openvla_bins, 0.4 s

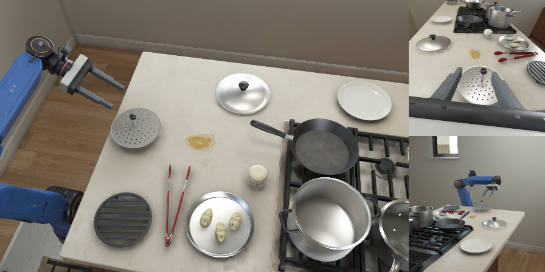R -304 -135 1259, 85 49 20, -35 80 -48, 70. Camera 2017, -1 -57 -82

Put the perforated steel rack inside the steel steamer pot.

133 143 122 115 128 123 140
